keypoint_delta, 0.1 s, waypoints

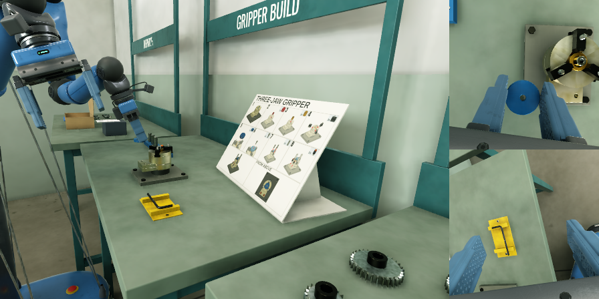R -285 66 511, 39 91 -15, -86 30 -42, 94. L -268 184 886, 34 93 14, 37 1 -93, 38. Base. Camera 305, 1 24 97, 100 -3 0

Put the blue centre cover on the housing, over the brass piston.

R500501499501499502502499501 L555484469501498510501499497 B500500500
